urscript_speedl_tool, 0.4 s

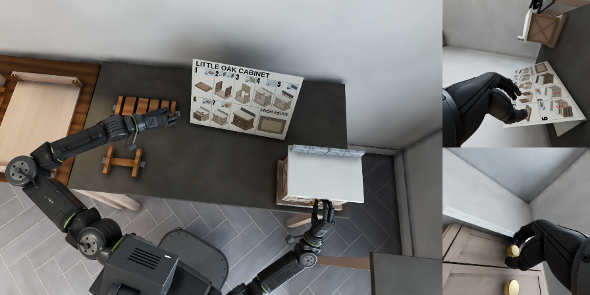R 358 1038 163, 10 -1 99, 41 -91 -5, 28, tips 13 19 105, 20 59 105, 5 59 105, -8 34 55, -18 33 50. L -177 966 455, 35 71 61, -93 35 12, 28, tips 13 -19 104, 20 -59 105, 5 -60 106, -8 -34 55, -18 -33 50. Base. Camera 2087, 1 94 33, 100 -1 0

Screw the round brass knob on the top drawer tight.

speedl(in_tool([-0.004, 0.003, 0.006, 0.00, 0.00, 0.00]), a=5) # right
rq_move(206) # right
set_thumb([0.000, 0.017, 0.000]) # right
set_index([0.002, -0.014, 0.001]) # right
set_middle([0.000, -0.012, 0.000]) # right
set_ring([0.000, 0.000, 0.000]) # right
set_little([0.000, 0.000, 0.000]) # right
speedl(in_tool([0.000, 0.000, 0.000, 0.00, 0.00, 0.00]), a=5) # left
rq_move(167) # left
set_thumb([0.000, 0.000, 0.000]) # left
set_index([0.000, 0.000, 0.000]) # left
set_middle([0.000, 0.000, 0.000]) # left
set_ring([0.000, 0.000, 0.000]) # left
set_little([0.000, 0.000, 0.000]) # left
set_base([0.000, 0.000, 0.000])
